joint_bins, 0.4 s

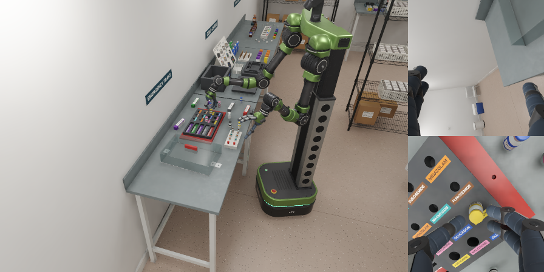R joints 0 23 77 19 -66 147, 669 -188 86, 0 -2 -100, -87 -50 1, 28, tips 0 -23 146, 12 22 147, -12 22 147. L joints 25 0 135 -1 -104 -2, 529 431 317, 86 40 -33, -31 -11 -94, 126, tips 0 75 145, 12 -74 147, -12 -74 147. Torso joints 736. Base. Camera 853 1838 1364, -5 -79 -61, -100 7 -2

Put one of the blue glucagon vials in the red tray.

160 129 130 142 118 111 60 128 128 128 128 128 128 128 128 128 128 128 128 128 128 128 255 128 128 128 128 128 128 128 128 128 128 128 128 128
